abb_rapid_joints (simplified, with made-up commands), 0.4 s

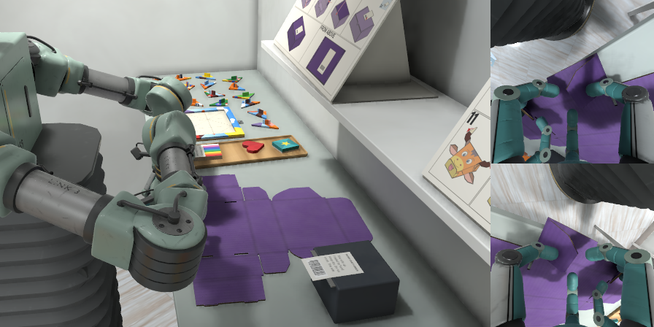R joints 72 30 -80 126 -137 107 150, 370 -49 789, 0 19 -98, 1 98 19, 45, tips 0 -31 134, 26 15 133, -26 15 133. L joints 62 27 -68 126 -150 124 137, 372 51 789, 0 -19 -98, 1 98 -19, 44, tips 0 31 134, 26 -15 133, -26 -15 133. Torso joints 255. Base. Camera 381 -949 1386, 13 89 -44, 99 -14 1
T_ROB_R: MoveAbsJ [72.2,29.5,-80.5,126.1,-137.2,107.2,150.4], v10, fine, tool0;
T_ROB_R: g_MoveTo 44.7;
T_ROB_R: Set_thumb [0.0,-31.3,133.6];
T_ROB_R: Set_index [25.8,15.1,132.7];
T_ROB_R: Set_middle [-25.8,15.1,132.7];
T_ROB_L: MoveAbsJ [62.0,27.2,-67.7,125.9,-149.5,124.1,137.0], v10, fine, tool0;
T_ROB_L: g_MoveTo 44.2;
T_ROB_L: Set_thumb [0.0,30.9,133.9];
T_ROB_L: Set_index [25.7,-14.7,132.5];
T_ROB_L: Set_middle [-25.8,-14.7,132.6];
Set_torso [255.0];
Set_base [0.0,0.0,0.0];

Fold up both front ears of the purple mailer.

T_ROB_R: MoveAbsJ [69.9,29.7,-81.8,125.1,-139.4,105.4,150.2], v50, fine, tool0;
T_ROB_R: g_MoveTo 44.9;
T_ROB_R: Set_thumb [0.0,-31.3,132.6];
T_ROB_R: Set_index [25.7,14.9,133.0];
T_ROB_R: Set_middle [-25.7,14.9,133.0];
T_ROB_L: MoveAbsJ [59.7,27.6,-68.8,125.0,-151.2,121.9,136.6], v50, fine, tool0;
T_ROB_L: g_MoveTo 45.2;
T_ROB_L: Set_thumb [0.0,31.9,132.9];
T_ROB_L: Set_index [26.0,-14.9,132.8];
T_ROB_L: Set_middle [-26.2,-15.1,132.9];
Set_base [0.0,0.1,0.0];
